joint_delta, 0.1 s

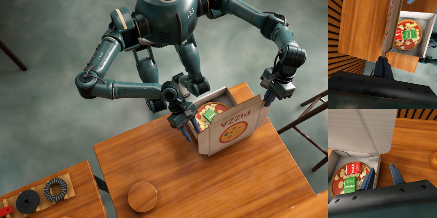R joints 106 44 -98 109 -115 63 50, 570 -131 124, 69 17 -71, 36 -93 12, 43. L joints 101 20 -58 57 -98 106 -54, 599 140 247, 24 -25 -94, -97 0 -25, 2. Torso joints 249. Base. Camera 841 -332 1189, -36 12 -92, 39 92 -3

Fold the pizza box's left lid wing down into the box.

R531541516471634492244503 L499502500507497497502498
